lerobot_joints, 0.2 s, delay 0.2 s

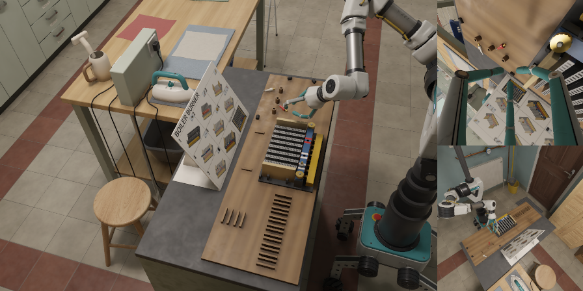R joints 125 16 -119 135 73 -90 27, 536 -54 127, 58 -33 -75, 13 94 -31, 30, tips 0 -22 200, 19 11 200, -18 11 200. Torso joints 303. Base. Camera 321 1094 1202, 29 -60 -74, -93 -36 -7
{"j1.pos": 125.5, "j2.pos": 16.4, "j3.pos": -119.3, "j4.pos": 134.7, "j5.pos": 73.5, "j6.pos": -89.6, "j7.pos": 27.4, "grip.pos": 17, "thumb_x.pos": 0.0, "thumb_y.pos": -21.7, "thumb_z.pos": 199.6, "index_x.pos": 18.6, "index_y.pos": 10.5, "index_z.pos": 199.5, "middle_x.pos": -18.2, "middle_y.pos": 10.8, "middle_z.pos": 199.9, "t1.pos": 302.9, "forward.pos": 0.0, "left.pos": 0.0, "turn_left.pos": 0.0}

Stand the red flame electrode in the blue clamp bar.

{"j1.pos": 129.6, "j2.pos": 22.6, "j3.pos": -128.8, "j4.pos": 135.4, "j5.pos": 67.6, "j6.pos": -84.4, "j7.pos": -13.1, "grip.pos": 17, "thumb_x.pos": 0.0, "thumb_y.pos": -22.5, "thumb_z.pos": 199.7, "index_x.pos": 17.9, "index_y.pos": 10.1, "index_z.pos": 199.4, "middle_x.pos": -18.1, "middle_y.pos": 10.8, "middle_z.pos": 200.0, "t1.pos": 303.1, "forward.pos": 0.0, "left.pos": -0.1, "turn_left.pos": 0.0}
